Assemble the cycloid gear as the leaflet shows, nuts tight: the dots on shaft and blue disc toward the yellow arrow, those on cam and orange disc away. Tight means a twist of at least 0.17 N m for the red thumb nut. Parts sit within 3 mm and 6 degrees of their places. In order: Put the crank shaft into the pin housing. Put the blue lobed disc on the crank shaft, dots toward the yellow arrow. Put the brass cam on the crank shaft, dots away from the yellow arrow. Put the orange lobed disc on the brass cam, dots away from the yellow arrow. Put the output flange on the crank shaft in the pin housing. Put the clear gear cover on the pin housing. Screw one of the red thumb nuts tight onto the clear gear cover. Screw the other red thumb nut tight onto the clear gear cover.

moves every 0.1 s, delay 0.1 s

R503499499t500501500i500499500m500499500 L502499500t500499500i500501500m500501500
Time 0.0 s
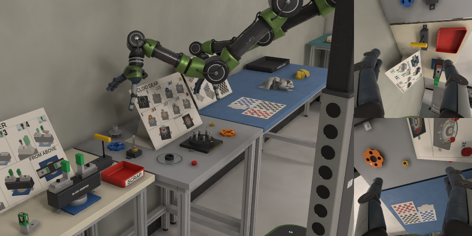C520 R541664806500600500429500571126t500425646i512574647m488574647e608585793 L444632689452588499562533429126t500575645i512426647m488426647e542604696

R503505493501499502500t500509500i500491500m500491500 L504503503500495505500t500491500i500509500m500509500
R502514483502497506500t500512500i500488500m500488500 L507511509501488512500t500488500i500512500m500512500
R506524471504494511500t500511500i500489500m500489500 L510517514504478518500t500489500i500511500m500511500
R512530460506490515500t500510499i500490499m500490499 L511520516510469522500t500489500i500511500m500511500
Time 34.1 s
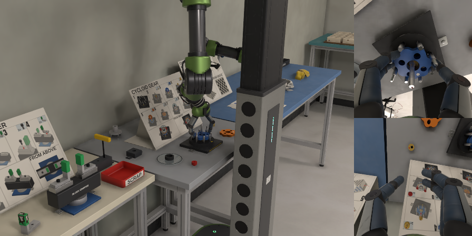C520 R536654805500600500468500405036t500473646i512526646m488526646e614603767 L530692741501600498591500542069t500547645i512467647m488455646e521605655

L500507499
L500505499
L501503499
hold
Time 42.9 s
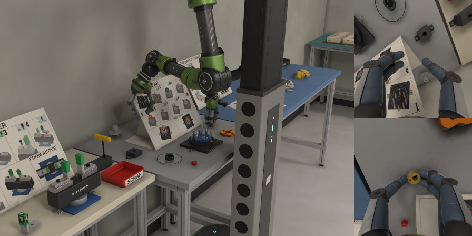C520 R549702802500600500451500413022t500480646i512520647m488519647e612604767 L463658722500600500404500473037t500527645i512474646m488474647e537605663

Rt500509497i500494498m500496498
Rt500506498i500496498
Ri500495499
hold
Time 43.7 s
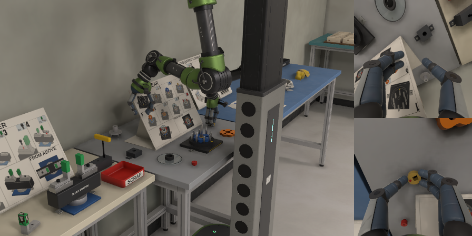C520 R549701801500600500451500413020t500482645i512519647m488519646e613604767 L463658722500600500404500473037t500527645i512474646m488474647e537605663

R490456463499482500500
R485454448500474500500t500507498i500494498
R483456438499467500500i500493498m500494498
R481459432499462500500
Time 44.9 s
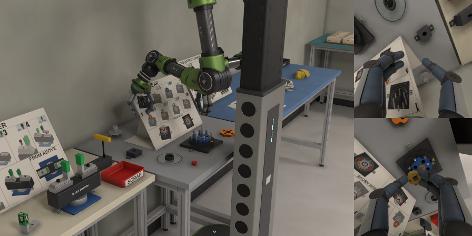C520 R532667746501600498548498412020t500482645i512519646m488518646e599606795 L462658722500600500404500473037t500527645i512474646m488474647e537605663

R495520481499493500500 L501500500
R499524492
R500521497
R501514499
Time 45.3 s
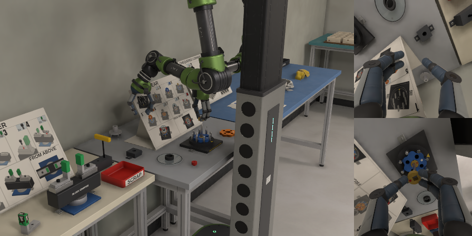C520 R530672739501600498555498416020t500482645i512519646m488518646e594607792 L462659722500600500404500473037t500527645i512474646m488474647e537605663

R500508500
R500503500500500500500
R500501500
hold
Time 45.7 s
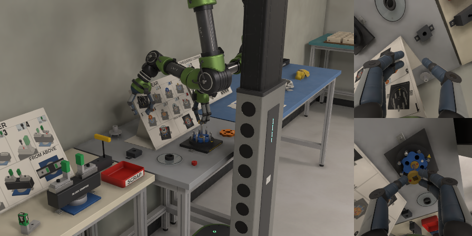C520 R530675739501600498555497416020t500482645i512519646m488518646e594607791 L463659722500600500404500473037t500527645i512474646m488474647e537605663

hold
R501501500
R501502501
R501503501499499501500
R501503500
R501504500
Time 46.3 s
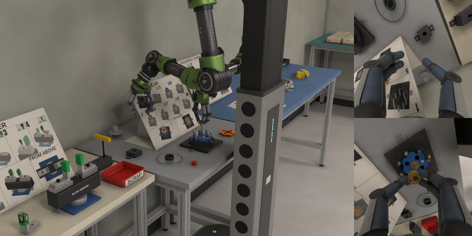C520 R530676740501600498555497417020t500482645i512519646m488518646e594607791 L463659722500600500404500473037t500527645i512474646m488474647e537605663

R501506500500500500500
R501510500
R500514500
R500518499
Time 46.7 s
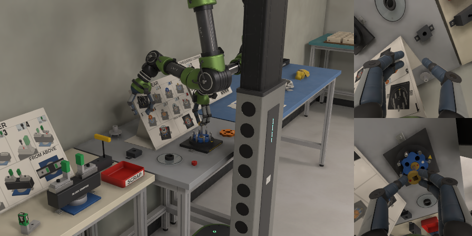C520 R530678740501600497556497417020t500482645i512519646m488518646e594607792 L463659722500600500404500473037t500527645i512474646m488474647e537605663

R500521500
R501522500
R501521500
R501517500
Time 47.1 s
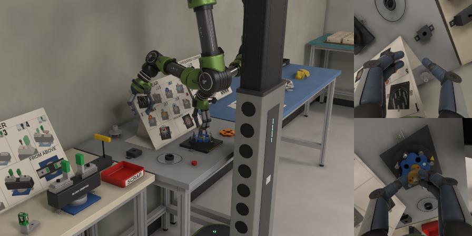C520 R530684740501600497555497417020t500482645i512519646m488518646e593608790 L463659722500600500404500473037t500527645i512474646m488474647e537605663

R501513500
R501510500
R500509499
R500508500
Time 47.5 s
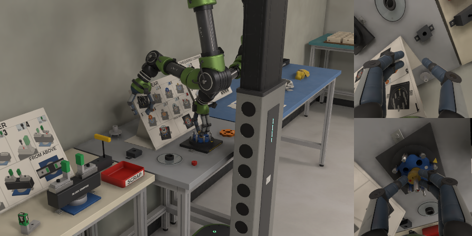C520 R530689740501600497555497417020t500482645i512519646m488518646e592608790 L463659722500600500404500473037t500527645i512474646m488474647e537605663

R500507500
hold
hold
hold
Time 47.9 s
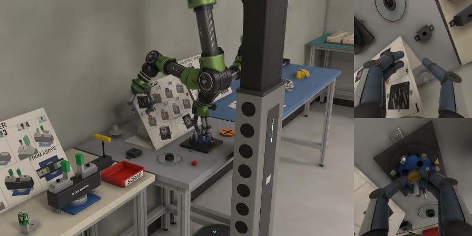C520 R530691740501600497555497417020t500482645i512519646m488518646e592608789 L463659722500600500404500473037t500527645i512474646m488474647e537605663

R501500500
hold
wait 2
Rt500505499i500494498m500495499
Rt500502500i500498500m500498500
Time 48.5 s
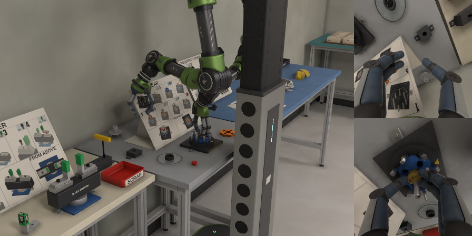C520 R530692740501600497555497417020t500482645i512519646m488518646e592608789 L463659722500600500404500473037t500527645i512474646m488474647e537605663

Rt500499500i500501500m500501500
Rt500498500i500502500m500502500
Rt500497500i500504500m500504500
hold
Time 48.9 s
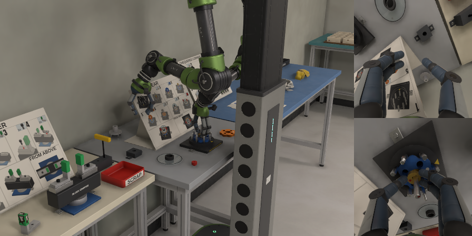C520 R530692740501600497555497417023t500480646i512520647m488519647e592608789 L463659722500600500404500473037t500527645i512474646m488474647e537605663

Ri500502500
hold
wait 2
R500486500
R500472500t500496500i500503500m500504500
